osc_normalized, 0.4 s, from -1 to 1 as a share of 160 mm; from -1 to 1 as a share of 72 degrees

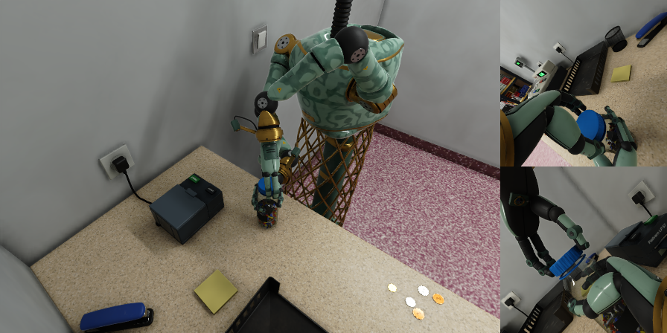R 447 212 1019, 43 90 0, 90 -43 0, 37, tips 13 17 103, 18 77 107, 4 57 105. L 441 190 1076, 0 0 -100, -42 -91 0, 60, tips 13 -3 104, 18 -76 105, 3 -76 105. Camera 730 561 1615, -38 -59 -71, -83 56 -2

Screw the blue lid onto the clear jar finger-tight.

[0.009, -0.004, 0.000, 0.002, 0.002, -0.045, 0.46, 0.000, 0.000, 0.000, 0.000, 0.000, 0.000, 0.000, 0.000, 0.000, -0.001, -0.001, -0.001, 0.000, 0.002, 0.129, -0.39, 0.001, 0.020, 0.000, 0.000, 0.009, 0.000, 0.000, 0.012, 0.000]
